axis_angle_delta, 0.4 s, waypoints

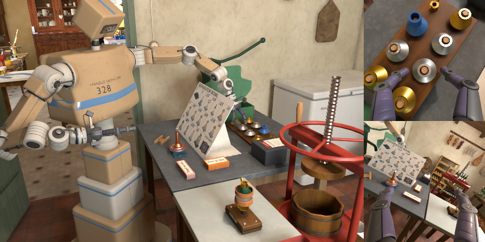R 357 -233 1062, 55 83 -9, 78 -47 41, 126, tips 0 -74 146, 0 74 147. L 564 476 866, 45 -4 -89, -9 -100 0, 67, tips 0 42 146, 0 -41 147. Base. Camera 1073 -1030 1492, -48 80 -36, 87 50 -3

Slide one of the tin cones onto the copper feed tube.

right position: 0.0 0.0 0.0; rotation: 0.99 -0.07 0.09 0.2; index: 0.0 0.0 0.0
left position: 0.0 0.0 -1.4; rotation: 0.01 -1.00 0.09 0.1; gripper: 6.7; thumb: 0.0 -0.1 -0.1; index: 0.0 0.0 0.0
base: 0.0 0.0 0.0
